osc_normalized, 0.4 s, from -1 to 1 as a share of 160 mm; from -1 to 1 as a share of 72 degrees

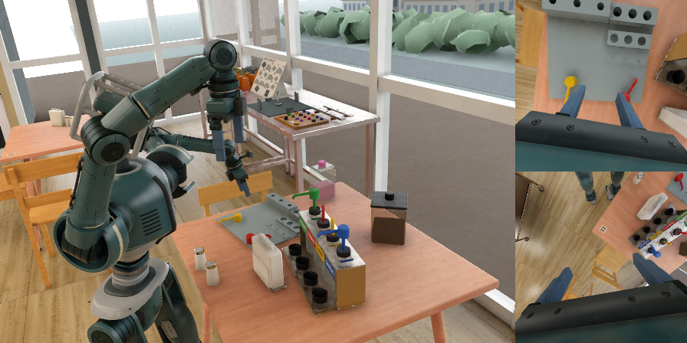R 406 -94 1466, 0 0 -100, 0 100 0, 110. L 157 593 1011, 19 16 -97, 66 -75 0, 55. Base. Camera 788 -996 1804, -31 87 -38, 95 30 -8

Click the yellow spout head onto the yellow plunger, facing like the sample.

[0.000, 0.000, 0.000, 0.000, 0.000, 0.000, -1.00, -0.321, 0.261, -0.399, 0.001, -0.008, 0.064, -0.01, 0.000, 0.000, 0.000]
